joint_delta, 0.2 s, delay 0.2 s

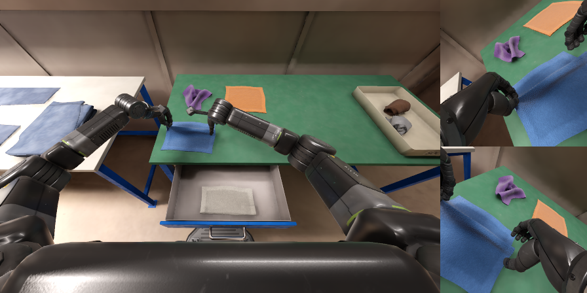R joints 59 10 -70 81 27 -73 67, 553 45 884, 0 14 -99, 100 2 0, 53, tips 14 13 124, 22 81 125, 4 80 126, -12 81 122, -27 83 110. L joints 52 47 -55 86 57 -55 25, 570 251 883, -4 -14 -99, -98 19 1, 0, tips 16 -45 122, 18 -58 125, 4 -57 124, -12 -52 122, -28 -54 109. Torso joints 334. Base. Head 0 54. Camera 73 2 1415, 57 0 -82, 0 -100 0

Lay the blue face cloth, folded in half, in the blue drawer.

R486498493507485501513499t501501500i499499500m500500499r500500500l500500500 Lt504475486i501519492m501508496r500500500l500500500 B500500500
